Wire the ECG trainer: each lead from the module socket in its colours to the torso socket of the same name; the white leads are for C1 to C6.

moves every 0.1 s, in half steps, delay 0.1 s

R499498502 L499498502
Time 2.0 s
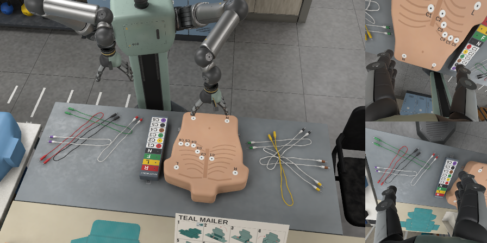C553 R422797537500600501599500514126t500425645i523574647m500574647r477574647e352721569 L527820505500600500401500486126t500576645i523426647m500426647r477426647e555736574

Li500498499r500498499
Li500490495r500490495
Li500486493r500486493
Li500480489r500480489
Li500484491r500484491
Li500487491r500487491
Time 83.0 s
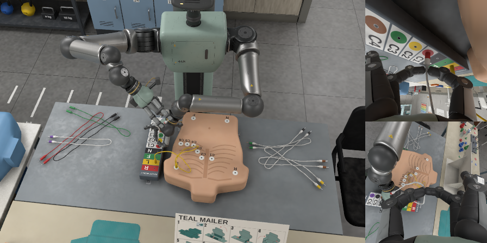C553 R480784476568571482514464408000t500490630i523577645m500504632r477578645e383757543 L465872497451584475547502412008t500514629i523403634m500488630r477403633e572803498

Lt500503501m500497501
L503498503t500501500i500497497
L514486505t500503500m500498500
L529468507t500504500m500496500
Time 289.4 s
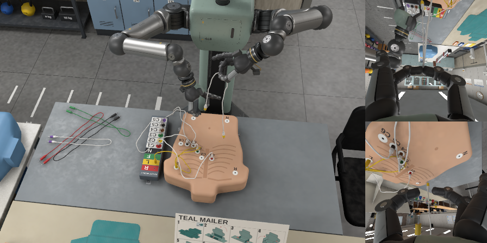C553 R521829510540584463568501574022t500479629i523602629m500519631r477603629e427776568 L533753496425566503494498400000t500502628i523415642m500487629r477423646e636732554

hold
hold
hold
hold
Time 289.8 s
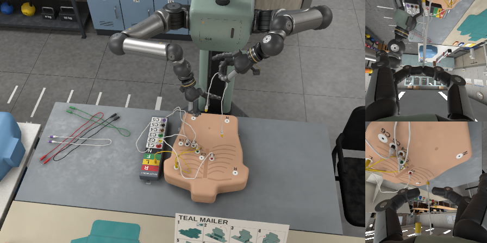C553 R521829510540584463568501574022t500479629i523602629m500519631r477603629e427776568 L533753496425566503494498400000t500502628i523415642m500487629r477423646e636732554

hold
hold
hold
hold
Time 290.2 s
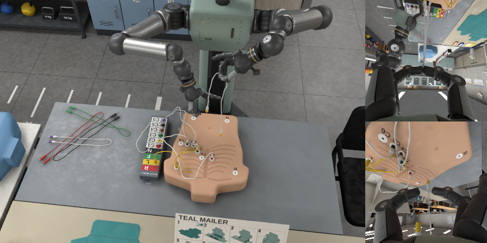C553 R521829510540584463568501574022t500479629i523602629m500519631r477603629e427776568 L533753496425566503494498400000t500502628i523415642m500487629r477423646e636732554

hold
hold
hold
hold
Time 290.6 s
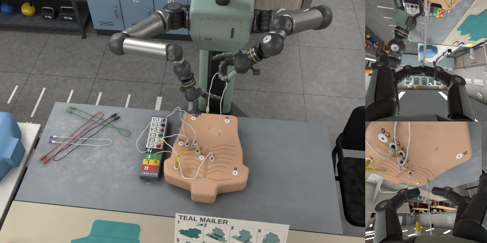C553 R521829510540584463568501574022t500479629i523602629m500519631r477603629e427776568 L533753496425566503494498400000t500502628i523415642m500487629r477423646e636732554

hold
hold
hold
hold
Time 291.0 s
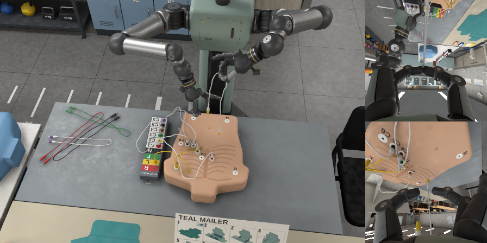C553 R521829510540584463568501574022t500479629i523602629m500519631r477603629e427776568 L533753496425566503494498400000t500502628i523415642m500487629r477423646e636732554

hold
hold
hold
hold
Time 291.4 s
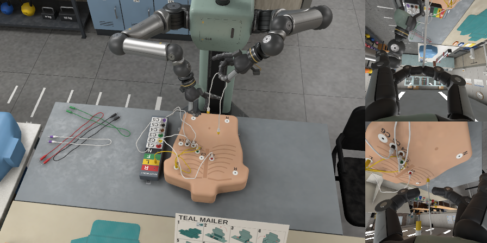C553 R521829510540584463568501574022t500479629i523602629m500519631r477603629e427776568 L533753496425566503494498400000t500502628i523415642m500487629r477423646e636732554

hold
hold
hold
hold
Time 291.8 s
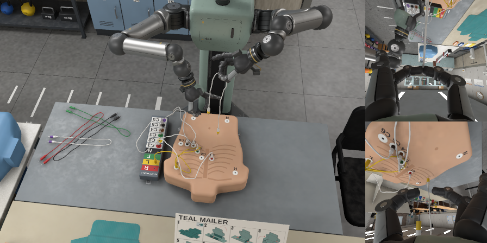C553 R521829510540584463568501574022t500479629i523602629m500519631r477603629e427776568 L533753496425566503494498400000t500502628i523414642m500487629r477423646e636732554

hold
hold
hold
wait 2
R515510494
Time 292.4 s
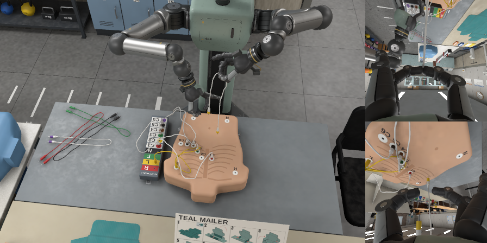C553 R521829509540584463568501574022t500479629i523602629m500519631r477603629e427776568 L533753496425566503494498400000t500502628i523414642m500487629r477423646e636732554

R530520486
R536524479500502500500
R537520474
R534512473
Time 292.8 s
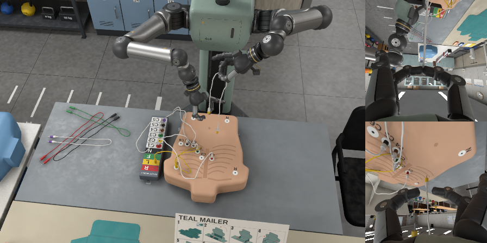C553 R528834505540584463568500573022t500479629i523602629m500519631r477603629e433778562 L533753496425566503494498400000t500502628i523414642m500487629r477423646e636732554

R531506476500500500500 L499498504
R523504484
R514502490
hold
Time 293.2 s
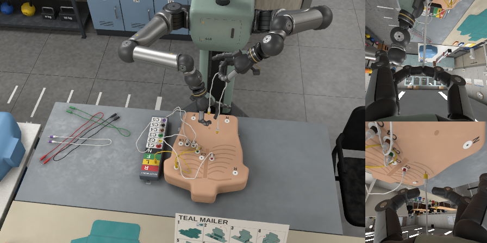C553 R533835501540584463568500573022t500479629i523602629m500519631r477603629e438779558 L533753496425566503494498400000t500502628i523414642m500487629r477423646e636732554

hold
hold
hold
hold
R499498502
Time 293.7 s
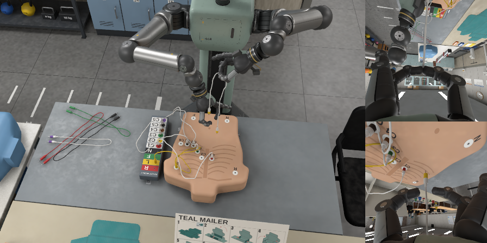C553 R533835500540584463568500573022t500479629i523602629m500519631r477603629e438779558 L533753496425566503494498400000t500502628i523414642m500487629r477423646e636732554

hold
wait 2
R507512496
R516524490
R521526486
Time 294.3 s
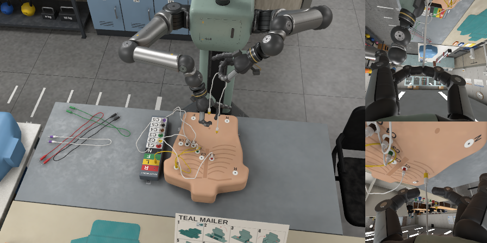C553 R534837500540584463568500573022t500479629i523602629m500519631r477603629e440780557 L533753496425566503494498400000t500502628i523414642m500487629r477423646e636732554

R521518486e521504486
R514510488
R509504494t500501500m500498500
Rt500504500m500495500
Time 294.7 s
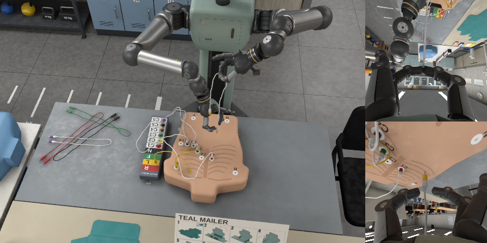C553 R538841496540584463568500573022t500479629i523602629m500519631r477603629e443781555 L533753496425566503494498400000t500502628i523414642m500487629r477423646e636732554

Rm500495500
Rt500505500m500494500
R500498502t500504500m500494500
Rt500504500m500494500
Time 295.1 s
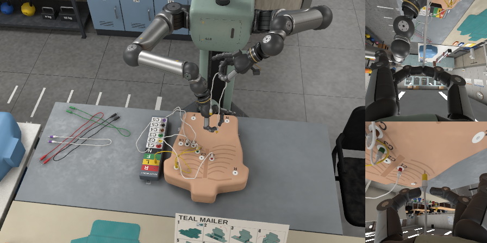C553 R538841496540584463568500573013t500483629i523602629m500513631r477603629e443781555 L533753496425566503494498400000t500502628i523414642m500487629r477423646e636732554

Rt500504500m500494500
Rt500504500m500494500
Rt500504499
Rt500505499m500496499
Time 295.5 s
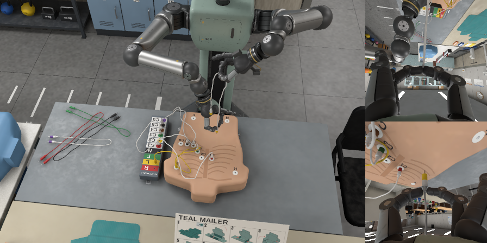C553 R539841496540584463568500573002t500486630i523602629m500507632r477603629e444781555 L533753496425566503494498400000t500502628i523414642m500487629r477423646e636732554

Rt500503498i500500501m500494497
Rt500508495i500498502m500487491r500497503
Rt500512492i500494505m500480486r500494505
Rt500513491i500494505m500479484r500492506
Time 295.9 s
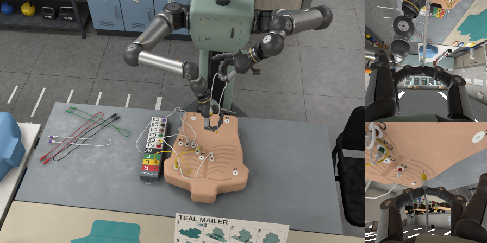C553 R539841496540584463568500573001t500487630i523602630m500506632r477601630e444781555 L533753496425566503494498400000t500502628i523414642m500487629r477423646e636732554

Ri500494505r500493505
Ri500494505r500494505
Rt500513491i500493505r500493504
Ri500493505r500493504
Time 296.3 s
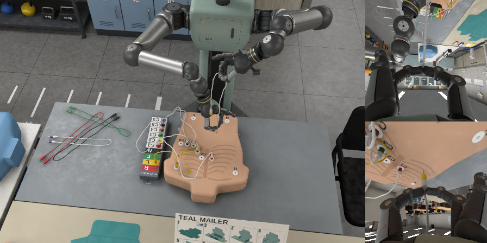C553 R539841496540584463568500573001t500488630i523595636m500506632r477594636e444781555 L533753496425566503494498400000t500502628i523414642m500487629r477423646e636732554

Ri500493504r500496503
R498498499i500493504
R486498485500498500500i500493504
R474500469i500493504 L500502502
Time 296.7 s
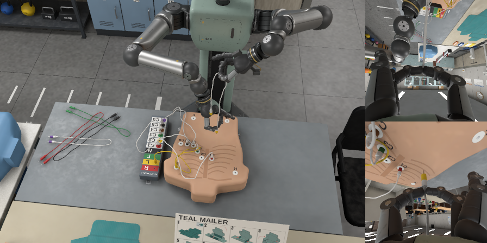C553 R537841495540584463568500574001t500488630i523585641m500506632r477588641e443781555 L533753496425566503494498400000t500502628i523414642m500487629r477423646e636732554

R461502452502500500500 L499508502
R454504441 L499518502
R448514433501498498500i500497501 L501532504
R448524431 L501548504
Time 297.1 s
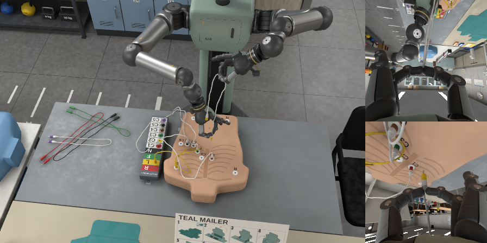C553 R529842484540584464567499574001t500488630i523581644m500506632r477589640e442782555 L533756496425566503494498400000t500502628i523413642m500487629r477423646e637735553

R455536443 L501560504
R470542462502500500500 L501562504
R483538482 L501552504
R495530495500500500500 L499538504e505512495
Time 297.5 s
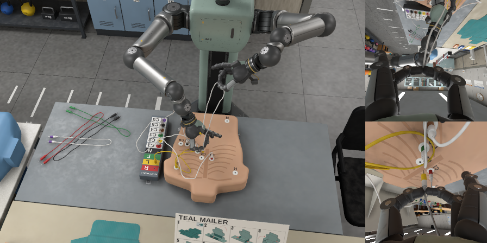C553 R521850472542584466567497574001t500488630i523579645m500506632r477589640e444786554 L533769496425566503494498400000t500502628i523413642m500487629r477423646e642741551

R499518502 L499518504e500502498
Le495500497
R499496502 L501498504
hold
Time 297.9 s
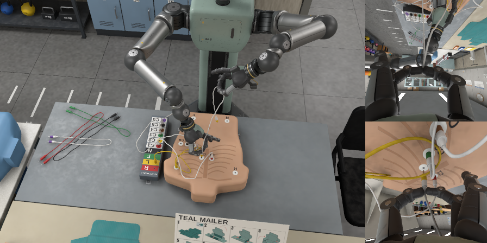C553 R521854472542584466567497575001t500488630i523579645m500506632r477589640e444787554 L533772496425566503494498400000t500502628i523413642m500487629r477423646e643742551

hold
hold
L499498502
hold
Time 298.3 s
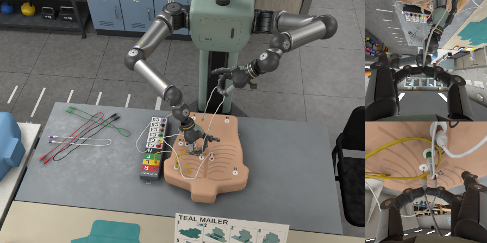C553 R521854472542584466567497574001t500488630i523579645m500506632r477589640e444787554 L533773496425566503494498400000t500502628i523413642m500487629r477423646e643742551

hold
hold
hold
hold
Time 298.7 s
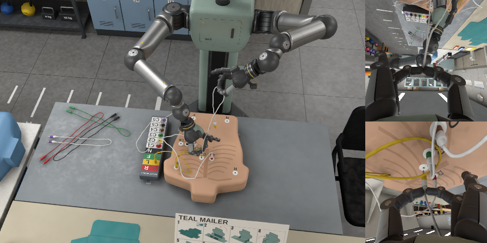C553 R521854472542584466567497574001t500488630i523579645m500506632r477589640e444787554 L533773496425566503494498400000t500502628i523413642m500487629r477423646e643742551

hold
hold
hold
hold
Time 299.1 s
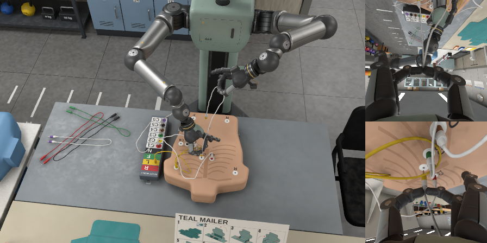C553 R521854472542584466567497574001t500488630i523579645m500506632r477589640e444787554 L533773496425566503494498400000t500502628i523413642m500487629r477423646e643742551

hold
hold
R500502502 L500502502
R500506502 L500506502
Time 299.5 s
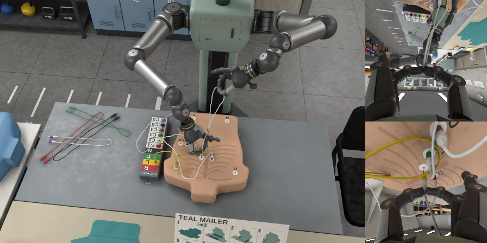C553 R521854472542584466567497574001t500488630i523579645m500506632r477589640e444788554 L533773496425566503494498400000t500502628i523413642m500487629r477423646e643742551

R501506504 L501510504
R501506504 L499510504
R500506502 L499510504
R500506502 L499510502
